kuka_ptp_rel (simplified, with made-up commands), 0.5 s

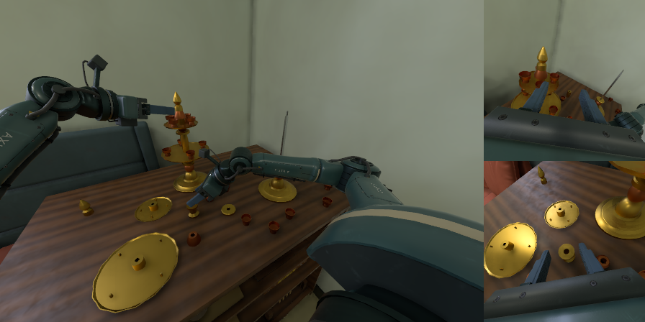R joints 64 66 -64 115 -103 49 6, 513 -197 87, 53 49 -69, 68 -74 0, 54. L joints 88 -3 -50 53 -88 49 -26, 616 -180 348, 31 -92 -24, -95 -32 2, 60. Torso joints 265. Base. Head -39 29. Camera 100 -57 440, 68 -55 -48, -63 -78 0

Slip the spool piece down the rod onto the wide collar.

R: PTP_REL {A1 -0.61, A2 -1.33, A3 -0.49, A4 -1.11, A5 -1.27, A6 -0.58, A7 0.17}
L: PTP_REL {A1 0.00, A2 -0.02, A3 0.02, A4 -0.08, A5 0.03, A6 0.01, A7 -0.07}
